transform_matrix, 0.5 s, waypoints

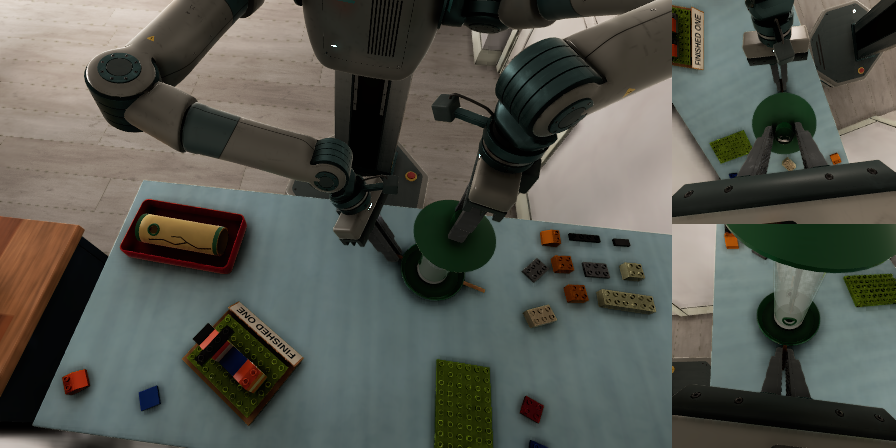R 526 169 22, 9 55 -83, 99 -16 0, 7. L 540 253 220, 0 -1 -100, -99 11 0, 40. Camera 868 135 725, -47 -12 -87, -26 97 1
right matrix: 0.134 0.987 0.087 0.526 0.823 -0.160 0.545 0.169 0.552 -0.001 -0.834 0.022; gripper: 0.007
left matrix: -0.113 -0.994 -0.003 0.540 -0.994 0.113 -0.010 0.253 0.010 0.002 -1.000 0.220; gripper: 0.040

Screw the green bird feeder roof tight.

right matrix: 0.134 0.987 0.087 0.526 0.820 -0.160 0.550 0.169 0.557 -0.002 -0.831 0.021; gripper: 0.000
left matrix: 0.206 -0.979 -0.001 0.540 -0.978 -0.206 -0.010 0.254 0.010 0.003 -1.000 0.221; gripper: 0.000
